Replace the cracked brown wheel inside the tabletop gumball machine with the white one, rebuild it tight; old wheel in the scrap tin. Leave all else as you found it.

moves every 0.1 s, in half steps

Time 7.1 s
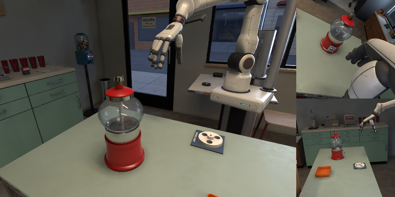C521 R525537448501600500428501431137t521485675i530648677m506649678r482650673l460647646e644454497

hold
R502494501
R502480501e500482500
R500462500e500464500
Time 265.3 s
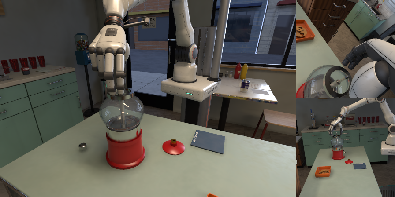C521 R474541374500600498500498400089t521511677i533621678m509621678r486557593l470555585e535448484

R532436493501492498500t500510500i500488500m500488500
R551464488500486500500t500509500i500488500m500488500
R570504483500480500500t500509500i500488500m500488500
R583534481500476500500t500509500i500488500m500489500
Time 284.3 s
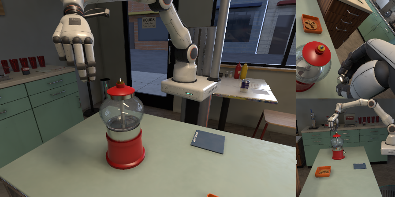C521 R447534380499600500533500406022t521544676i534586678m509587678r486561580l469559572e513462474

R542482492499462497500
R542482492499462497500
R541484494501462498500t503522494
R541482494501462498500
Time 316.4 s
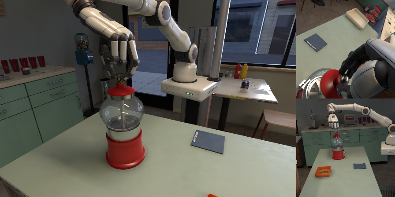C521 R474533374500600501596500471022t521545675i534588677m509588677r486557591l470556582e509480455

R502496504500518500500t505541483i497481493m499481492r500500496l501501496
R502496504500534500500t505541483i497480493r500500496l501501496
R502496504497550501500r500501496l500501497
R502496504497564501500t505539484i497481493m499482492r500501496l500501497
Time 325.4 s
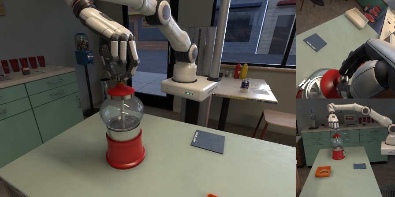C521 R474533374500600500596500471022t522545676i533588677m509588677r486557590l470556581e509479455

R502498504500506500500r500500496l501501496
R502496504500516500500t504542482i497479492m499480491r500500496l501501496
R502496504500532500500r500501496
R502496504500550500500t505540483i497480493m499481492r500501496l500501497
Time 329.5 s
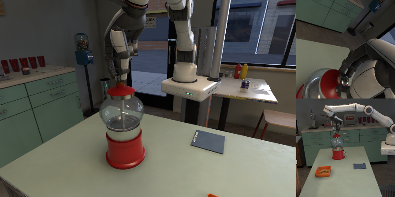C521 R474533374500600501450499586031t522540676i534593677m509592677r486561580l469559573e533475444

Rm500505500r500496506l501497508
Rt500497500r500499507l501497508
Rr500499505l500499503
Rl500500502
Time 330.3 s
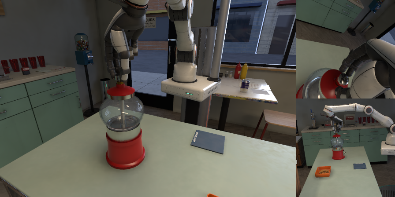C521 R475533374500600501450499586039t521536676i534595677m509596677r486557591l470555583e533475444

R501498503500494500500r500500503l500500502
R498498503500484500500
R499496506500468500500
R500494504499450502500
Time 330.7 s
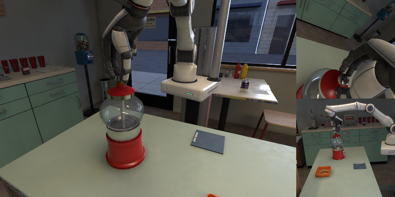C521 R474533374501600502435499576039t521536676i534595677m509596677r486557594l470555585e535471447

R501496503497434501500
R502496504497426501500
R501496505497424501500
R500496504497422501500
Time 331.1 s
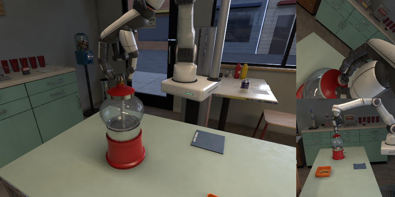C521 R474533374501600502405500530039t521536676i534595677m509596677r486557594l470555585e541456463

R500496504497416501500
R500494504497414501500
R501494505497414501500
R500496504497414501500
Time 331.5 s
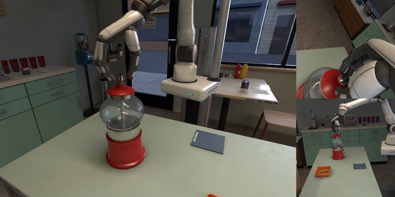C521 R475533374501600503406502466039t521536676i534595677m509596677r486557594l470555585e545447480

R499496506496428500500
R499494506496444500500
R500496504496450500500
R498496503497450501500
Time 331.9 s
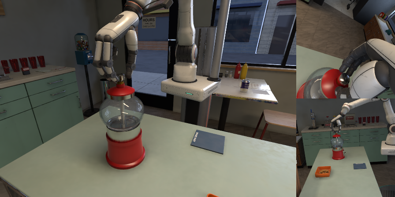C521 R475533374501600502430502429039t521536676i534595677m509596677r486557594l470555585e545445487

R497496505497452501500
R498496503497454501500
R498498503498454499500
R498498503498454499500
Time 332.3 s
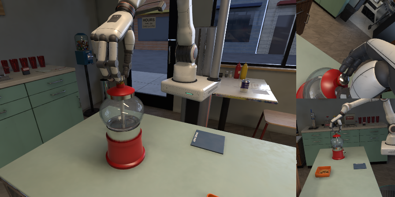C521 R475533374499600502456501410039t521536676i534595677m509596677r486557594l470555585e543445488

R498498503498452499500
R498496503499448497500
R499496502499446497500
R497498501497446498500
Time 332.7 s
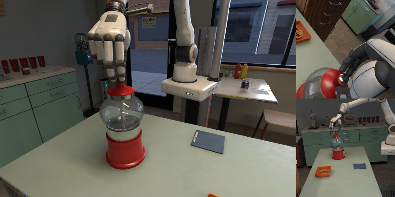C521 R474533374499600501498501400039t521536676i534595677m509596677r486557594l470555585e537447485

R499498502499440497500
R498498503501430498500
R498498503501424498500
R499500502499422497500
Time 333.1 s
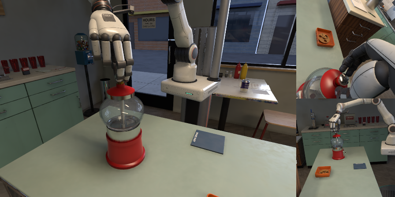C521 R474533374499600501542501409039t521536676i534595677m509596677r486557594l470555585e527453477

R499500502500422496500
R500498504502424497500
R501498503503428499500
R502500501503434499500
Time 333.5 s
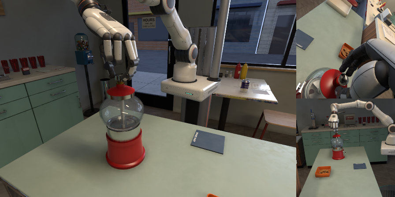C521 R474533374499600499585500447039t521536676i534595677m509596677r486557594l470555585e515467464

R502500501504450498500
R501500503504468498500t500501500
R501500503504484498500t500507500i499495500m500494500
Rt500502500i499501500m499500500
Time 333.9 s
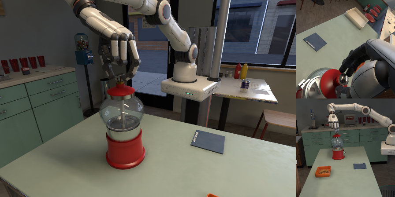C521 R474533374500600500596500472032t522540676i534593677m509593677r486557594l470555585e509479455

R502500504t501514497i499494499m499494498r500500497l500501498
Rt500502500i500498500m500497500r499500500l501500500
Rt500497501i500498501r500500501
Rt501500500i500502501m500502501
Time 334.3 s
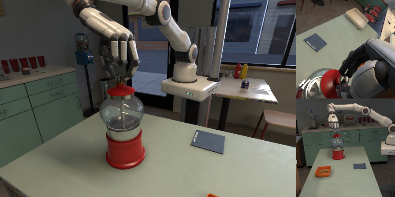C521 R474533374500600501596500471029t521541677i534591678m509591677r486557594l470555585e509480455

Rt502519495i499493498m500494497r500500497l500500498
Rt503533489i498485495m499486494r500500496l501500496
R501498503500506500500t503536487i498484495m499484494r500500496
R503496502500514500500t504538485i498482494m499483493r500500496l501501496
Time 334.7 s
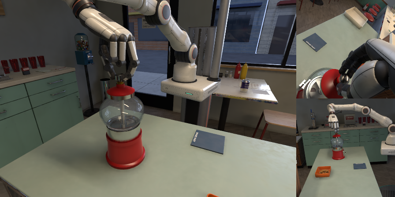C521 R474533374500600501595500468022t522546676i534589677m508589676r486557590l471555581e509479455

R503496502498530499500t505541482i497481493m499481492r500500496l501501496
R503496502498548499500r500500496
R503496502497564501500r499501496l500501497
R503496502497574501500r499501496l500501497
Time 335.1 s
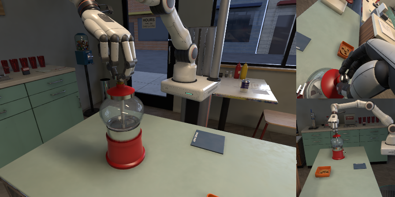C521 R474533374501600502576500435021t522546675i533589677m507589676r486558584l470557576e515467464

R503496502497578501500
R503496502498582503500t504539484i497482494m501483493r500501497l500501497
R503496502498584503500t503538484
R503496502496578502500t503537485i497483494r500502498l500501498
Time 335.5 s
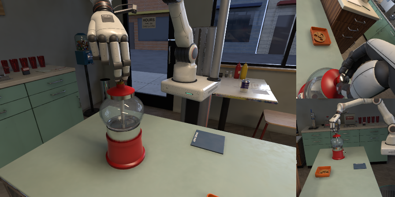C521 R474533374501600502525502403022t522546676i533589677m509589677r486558581l469558573e528453478

R503498502496570502500t503535485m499484493l500501499
R502498501498566503500t502534487i498484495m499485494r499502499
R502496501498558503500t502532487i498485495r499502499
R502498501498552503500t502533487
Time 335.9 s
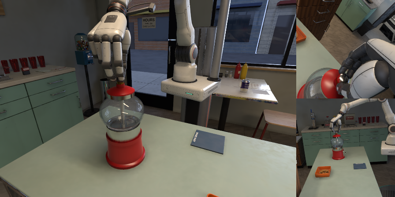C521 R474533375501600501478501402022t522546675i534589677m508589677r486561580l469559572e539446486

R502498501501548503500t502532488
R502498501501546503500t502533487
R500498500499548502500
R499498502499548502500
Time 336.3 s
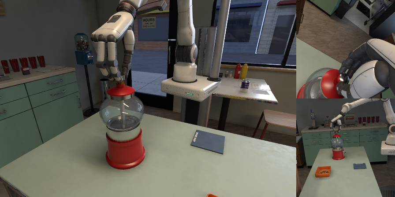C521 R475533374501600500445501417022t522546675i534589677m508589677r485561580l469559572e544445489

R500498500502546501500
R500498500502546501500t502534486i497484494m500484493
R499498502502550501500
R499498502501556503500
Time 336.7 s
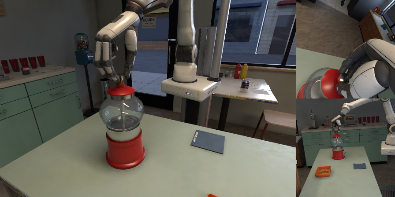C521 R475533374501600500418501442022t522546675i534589677m509589677r485561580l469559572e546445487

R499498502501560503500t502536485i497483494
R499498502502568501500
R499498502502580501500t502537484i497482494m499483492
R499498502502586501500
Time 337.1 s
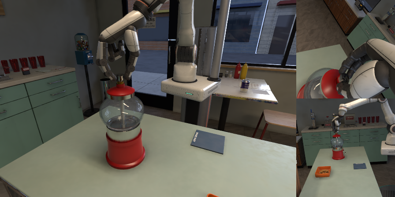C521 R475533374501600500401500486022t522546675i534589677m508589676r485561580l469559572e545448478

R496496502503586499500
R496496502503586499500
R498496503503580499500
R497496505503576499500
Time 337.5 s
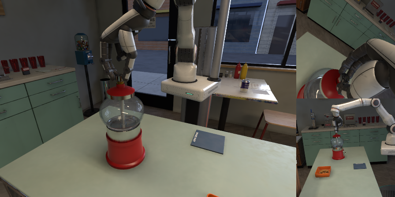C521 R475533373500600500416500554022t522546675i534589677m508589676r485561580l469559572e541458460

R497496505501570498500
R499496506501562498500
R499498506501550498500
R499498506501534498500
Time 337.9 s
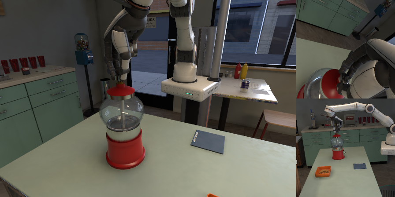C521 R474533373499600500446500584022t522546675i534589677m508589676r485561580l469559572e535471447

R499498506501518498500t501519494i498491497m500491497
Rt501500500i500500501m500499500
R500498507501502498500t500499500i500501500m500501500
R501498505t500499500i500502500m500502500
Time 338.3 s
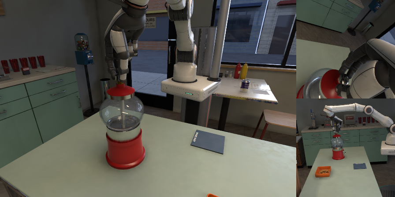C521 R474533374500600501450499587026t523543676i534590678m508589677r485561580l469559572e533475444

Rt500500499i500502499m500503499
Rt500499499i500503500m500503500
Rt499495500i500505500m500504501r500497504l501498504
Rt499494501i500504501m501503502r501496505l500498504
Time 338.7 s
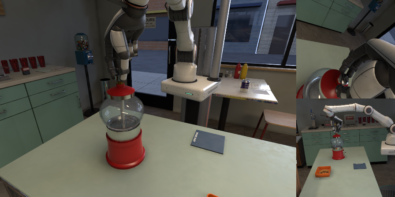C521 R474533374500600501450499587034t522539676i534595677m508594677r486559582l469558574e533476444

Rt499496501m501503501r500498508l501497508
Rr500499505l500499505
Rr500500504l501500504
Rr500500503l501500502
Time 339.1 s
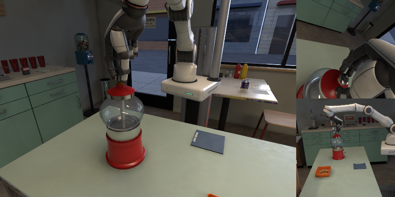C521 R474533374500600501450499587039t521536676i534596678m509596678r486557589l469556581e533476444

Rr500500503l501500502
R500498504500494500500r500500503l500500503
R500498504500486500500r500500503l500500502
R500496504500470500500
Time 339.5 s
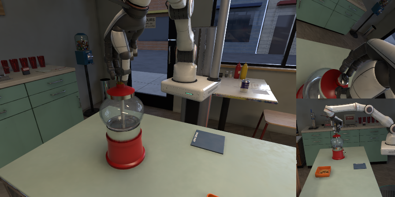C521 R474533374500600501443499582039t521536676i534596678m509596678r486557593l469556584e534474445

R500496504500452500500l501499501
R500496504497438501500
R500496504497428501500
R501494505497424501500
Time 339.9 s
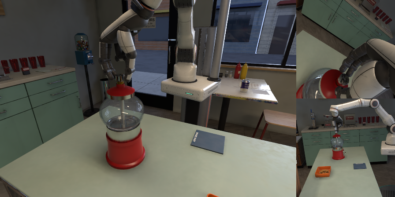C521 R474533374501600502411500546039t521536676i534596678m509596678r486557594l470555585e540460458

R502496504497420501500
R500496504497416501500
R500496504497414501500
R499494506496416502500
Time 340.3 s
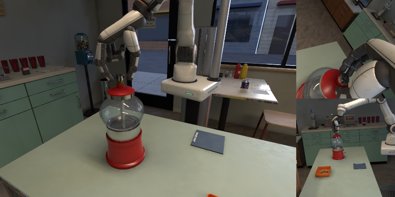C521 R475534374501600502401501485039t521536676i534596678m509596678r486557594l470555585e544449475

R500496504496420502500
R500496504497426501500
R499496506497440501500
R499494506496450500500
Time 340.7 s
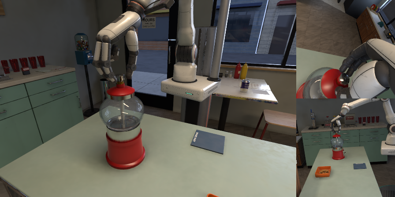C521 R475534374500600502422501438039t521536676i534596678m509596678r486557594l470555585e546445486

R497496505497452498500
R497496505498452499500
R498498503497452501500
R498496503497452501500
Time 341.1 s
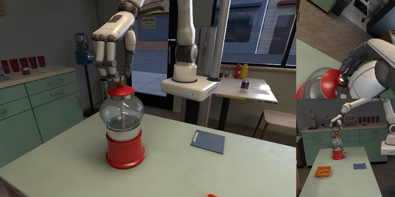C521 R475533374500600501449501414039t521536676i534596678m509596678r486557594l470555585e544445489

R498498503498454499500
R498498503499454497500
R498498503498450499500
R499496502498446499500
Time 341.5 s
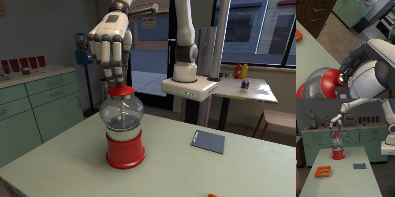C521 R474533374499600501484501401039t521536676i534596678m509596678r486557594l470555585e540446487

R499496502498442499500
R499498502499442497500
R498500503499434497500
R498500503501424498500
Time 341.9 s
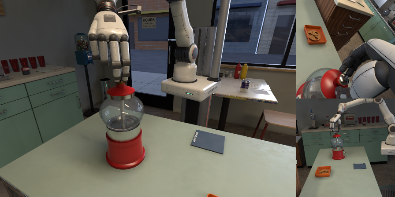C521 R474533374499600500524501403039t521536676i534596678m509596678r486557594l470555585e531450480

R499498502501418498500
R499498502502420497500
R498500503502422497500
R499500502502428497500
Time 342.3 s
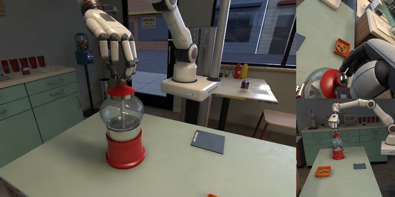C521 R474533374499600499580500440039t521536676i534596678m509596678r486557594l470555585e518463467

R501500503502432497500
R501500503504442498500
R502500501504462498500
R503500502503478499500
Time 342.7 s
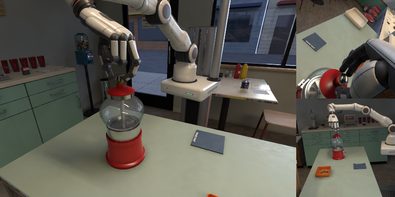C521 R474533374500600499596500473039t521536676i534596678m509596678r486557594l470555585e509478456

R502500504503490499500
hold
hold
hold
